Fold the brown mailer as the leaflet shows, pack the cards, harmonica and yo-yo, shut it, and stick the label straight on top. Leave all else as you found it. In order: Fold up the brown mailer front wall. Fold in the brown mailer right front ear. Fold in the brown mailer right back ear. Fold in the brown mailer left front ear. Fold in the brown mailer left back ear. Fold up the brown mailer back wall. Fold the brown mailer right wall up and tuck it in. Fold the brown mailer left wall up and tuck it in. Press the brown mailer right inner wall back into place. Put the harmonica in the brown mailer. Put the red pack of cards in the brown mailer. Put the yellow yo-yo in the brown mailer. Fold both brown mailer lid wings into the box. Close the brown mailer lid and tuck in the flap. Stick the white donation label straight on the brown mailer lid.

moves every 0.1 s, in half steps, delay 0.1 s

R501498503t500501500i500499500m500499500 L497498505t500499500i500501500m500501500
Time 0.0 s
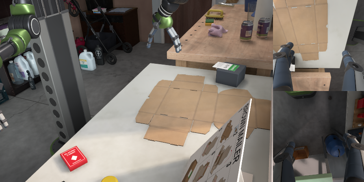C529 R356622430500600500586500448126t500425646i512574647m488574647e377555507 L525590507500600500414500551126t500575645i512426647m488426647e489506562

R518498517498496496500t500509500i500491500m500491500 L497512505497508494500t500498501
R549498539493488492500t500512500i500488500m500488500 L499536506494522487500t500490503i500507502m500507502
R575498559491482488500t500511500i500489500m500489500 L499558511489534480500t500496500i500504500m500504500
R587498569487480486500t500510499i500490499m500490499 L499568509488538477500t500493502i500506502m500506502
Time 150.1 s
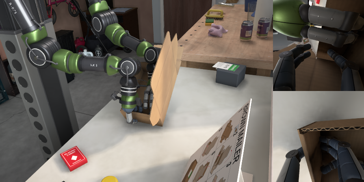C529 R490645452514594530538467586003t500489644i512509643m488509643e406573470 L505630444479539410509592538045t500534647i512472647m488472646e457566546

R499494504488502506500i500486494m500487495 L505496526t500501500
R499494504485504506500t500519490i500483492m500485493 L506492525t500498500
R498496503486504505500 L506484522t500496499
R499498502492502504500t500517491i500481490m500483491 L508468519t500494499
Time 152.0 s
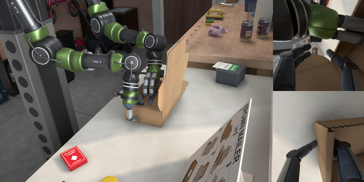C529 R490644452509597521542477588003t500491643i512511645m488511644e408573471 L505616446479539410509592538040t500529646i512472647m488472646e454568550

L499498502
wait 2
L491508478507506498500
L483516460514512495500
L485526461
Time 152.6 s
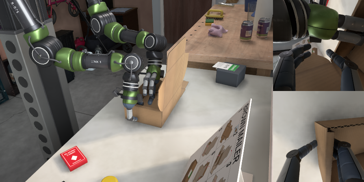C529 R490644452509597521542477588003t500491643i512511645m488511644e408573471 L505617444478540411510591539040t500529646i512472647m488472646e455568549

L492534481
L500536503
L505536516
L507540520t500507501
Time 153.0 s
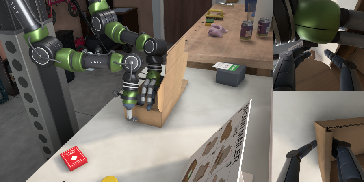C529 R490644452510597521541477588003t500490643i512511645m488511644e408572471 L504622441475544414513590542032t500521644i512472647m488472646e458565544

R499498502500500500500t500515494m500482490 L507542520t500512503
Lt500518504
L502528511t500525506
Lt500531506
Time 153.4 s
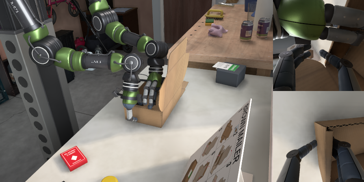C529 R490645452510597520542478588004t500490643i512511645m488511644e409572471 L505625443476545414513590542021t500510640i512472647m488472646e458565544

L496522505t500535506
L496522505502500501500t500539506
Lt500542506
Lt500545505
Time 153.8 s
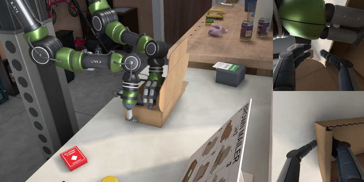C529 R490645452510597520542478588004t500490644i512511645m488511644e409572471 L505624443476545414513589543024t500513641i512472647m488472646e459565544

Lt500547504
Ri500481489m500482489 Lt500548504
Lt500547503
hold
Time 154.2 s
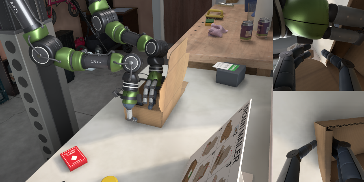C529 R490645452510597520542478588004t500490644i512511645m488511644e409572471 L505623443476545414513589543027t500516643i512472647m488472646e459565544

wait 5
Rt500514494m500481489
hold
hold
hold
hold
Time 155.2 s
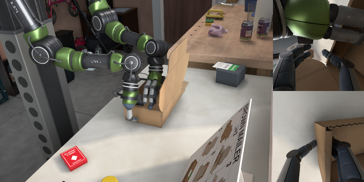C529 R490645452510597520541478588004t500490644i512511645m488510644e409572471 L505623443476545414513589543028t500517643i512472647m488472646e459565544

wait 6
Ri500480488m500481488
hold
hold
R500502500 L498540509507502498500
R499508502 L498546509515502496500
R499514502 L500554507521502496500
R500518500 L501558508521500496500
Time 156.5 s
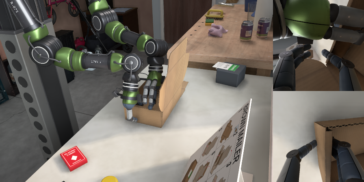C529 R490645452510597520541478588004t500490644i512511644m488510644e409572471 L505624442476548416515588546028t500517643i512472647m488472646e459564543

L500556510515500496500
R499516502
Rt500512496i500479488m500480488
hold
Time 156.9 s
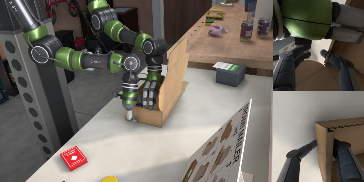C529 R490645452511597520541478588003t500491643i512511644m488511644e409572471 L505625442479557421518582554024t500513641i512472647m488472646e459563540

hold
hold
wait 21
R499516502 L502556514502500504500
L502562514503500502500
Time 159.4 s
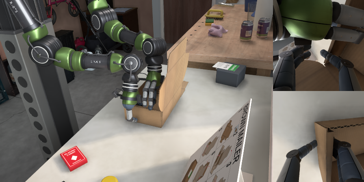C529 R490645452511597520541478588003t500490643i512511644m488511644e409572471 L505625442479557421518582554024t500513641i512472647m488472646e459563540

L502562514
L503554512
R499512502 L500532510494502505500
R499508502 L498506506486502509500
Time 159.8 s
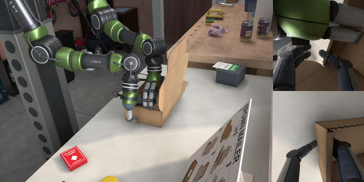C529 R490645452511597520541478588003t500490643i512511644m488511644e409572471 L505626442479558422518581556020t500509639i512472647m488472646e460563540

R499504502 L495482504480502510500
R499502502 L496466505477502510500
L502462521476502509500
R499502502 L510464540477500508500
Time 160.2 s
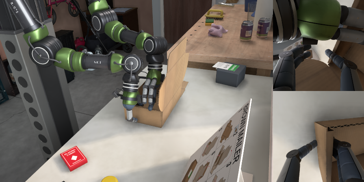C529 R490645452510597520542478588003t500490643i512511644m488511644e409573471 L505621441477550417515586548042t500531646i512472647m488472646e458564542

L510476540484500505500t500521498
R499502502t500514495i500479487 Lt500512499
Lt500489501
Lt500475501
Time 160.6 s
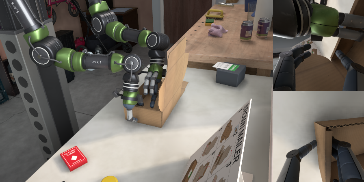C529 R490645452509598520542478588004t500490643i512511644m488510644e408573471 L506616446475541412512591539068t500557646i512472647m488472646e457567548

Lt500476500
Lt500484499
hold
Rt500511496i500484491m500485492 L501500508t500497499
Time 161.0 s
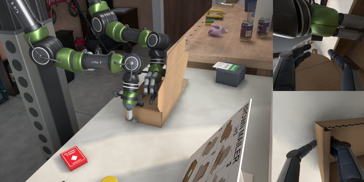C529 R490645452509597520542478588004t500490644i512510644m488510643e408572471 L506616446475540412512591539042t500531646i512472647m488472646e457567548

R499500502t500504499i500494498m500495498 L518500539
Rt500499500i500501500m500501500 L536498575
R499498502t500498500i500502500m500502500 L550498603497500500500
Rt500496500i500502499m500502499 L553498615
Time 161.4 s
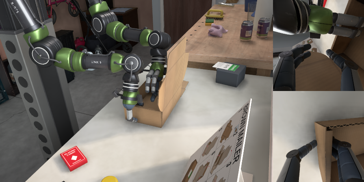C529 R490645452509597520542478588007t500489644i512513645m488512644e408573471 L510616454475540412512591539040t500529645i512472647m488472646e457568553

R499496502t500496500i500503499m500503499 L555498617
R499494502t500484501i500514501m500514501 L553498615
R497490500i500514502m500514502 L553498615
R497488500t500489501i500510502m500510502 L549498607
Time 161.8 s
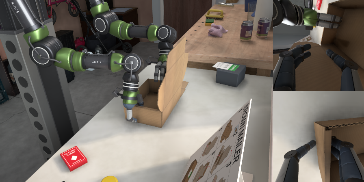C529 R491644452510597521542477588025t500478644i512521645m488520644e408573471 L520615473474539412512592537040t500529645i512472647m488472646e457570560

L536498575497500500500
Rm500502501 L518500539
L503500512500500500500
hold
